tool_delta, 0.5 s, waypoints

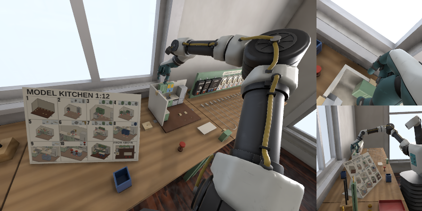R 56 266 612, -14 98 -10, -56 1 83, 32, tips 15 15 125, 15 79 126, 6 43 74, -10 40 66, -21 39 60. Base. Head -45 30. Camera 503, 8 61 79, 99 -13 0

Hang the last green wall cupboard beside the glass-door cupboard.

R498498499500500500501t500500500i500500500m499500500r500500500l500500499 B456485396 E504501
